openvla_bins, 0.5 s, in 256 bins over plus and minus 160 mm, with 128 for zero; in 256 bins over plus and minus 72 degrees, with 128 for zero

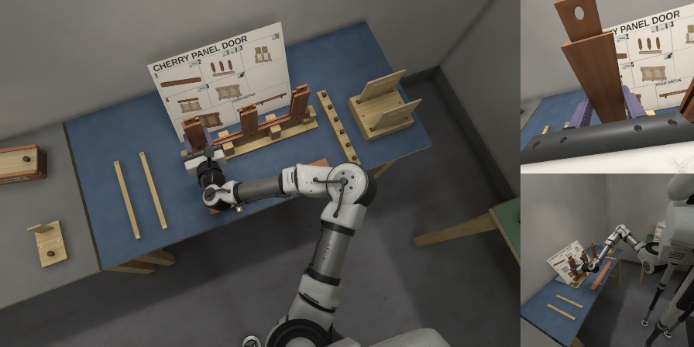R -189 -113 1106, -35 -79 50, 93 -34 11, 50. Base. Camera 1228, 0 -28 -96

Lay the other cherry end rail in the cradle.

129 129 131 128 128 128 92 128 128 128
